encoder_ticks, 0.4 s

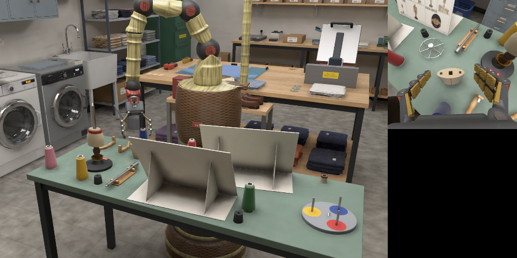R joints 61 28 46 101 81 41 8, 382 -266 121, 54 34 -77, 53 -85 0, 116. Torso joints 371. Base. Camera 1934 559 805, -89 -30 -35, -32 95 1
2742,2362,2569,3200,2969,2509,2135,116,371,0,0,2048

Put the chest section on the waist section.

2746,2367,2575,3198,2967,2511,2122,116,371,0,0,2048
